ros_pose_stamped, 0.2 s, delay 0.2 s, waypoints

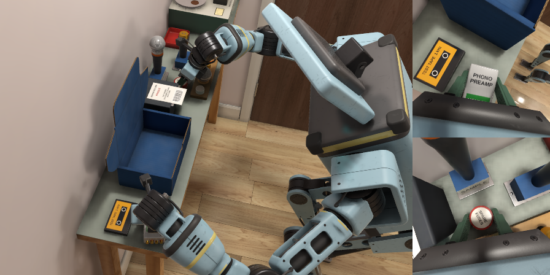R 654 -212 23, 42 -9 -90, -20 -98 0, 49. L 602 336 23, 11 -42 -90, -97 -26 1, 56. Base. Camera 425 944 1093, 7 -65 -76, -98 -19 7
right_pose: {position: {x: 0.6538, y: -0.2122, z: 0.0227}, orientation: {x: 0.970, y: -0.100, z: 0.219, w: 0.024}}
right_gripper: {position: 0.0487}
left_pose: {position: {x: 0.6021, y: 0.3357, z: 0.0229}, orientation: {x: 0.774, y: -0.592, z: 0.176, w: 0.138}}
left_gripper: {position: 0.0560}
base: {forward: 0.0000, left: 0.0000, turn_left: 0.000}

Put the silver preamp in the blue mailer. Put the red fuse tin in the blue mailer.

right_pose: {position: {x: 0.6386, y: -0.1636, z: 0.1042}, orientation: {x: 0.970, y: -0.098, z: 0.222, w: 0.021}}
right_gripper: {position: 0.0461}
left_pose: {position: {x: 0.5950, y: 0.3230, z: 0.1109}, orientation: {x: 0.804, y: -0.552, z: 0.184, w: 0.126}}
left_gripper: {position: 0.0520}
base: {forward: 0.0001, left: -0.0002, turn_left: 0.000}
